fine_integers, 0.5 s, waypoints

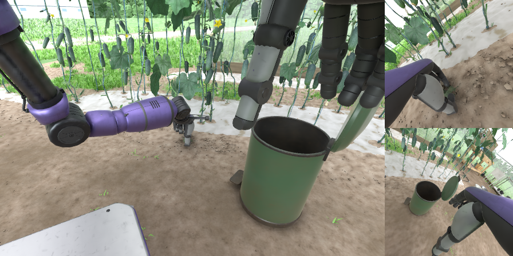R 584 -37 581, 0 0 -100, 100 0 0, 168, tips 26 -19 216, 37 182 218, 7 183 219, -22 184 213, -49 181 180. L 776 691 9, 2 0 -100, -51 -86 -1, 18, tips 29 -52 195, 29 -114 197, 11 -77 123, -17 -71 109, -37 -70 99. Camera 318 -197 688, 41 76 -51, 88 -48 0
58399,-3677,58124,22183,22212,2,16800,2623,-1861,21616,3685,18246,21828,697,18319,21926,-2190,18390,21278,-4907,18080,17999,77633,69101,873,-30221,8377,-339,1764,2930,-5157,19532,2922,-11431,19749,1138,-7652,12321,-1701,-7112,10910,-3705,-6956,9874

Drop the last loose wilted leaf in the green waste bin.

58386,-3672,58129,22205,22233,3,16800,2614,-1849,21619,3688,18233,21832,692,18309,21930,-2194,18378,21282,-4909,18071,18004,76762,67999,673,-31228,2902,25,1702,2964,-5062,19518,2919,-11356,19748,1130,-7650,12401,-1725,-7153,10960,-3650,-6957,9867
